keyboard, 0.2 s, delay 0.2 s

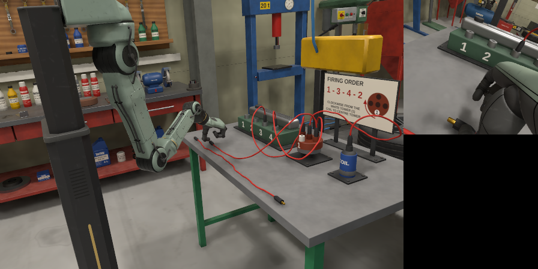R 21 544 1506, -4 95 30, 92 -8 38, 31, tips 21 21 132, 22 90 132, 8 52 90, -14 49 79. Base. Camera 575, -3 32 95, 100 8 0

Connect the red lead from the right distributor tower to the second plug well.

> a5 s3 e3 x16 thumb 0 5 -2 index 1 -5 -4 middle 0 0 -2 ring 0 0 -3
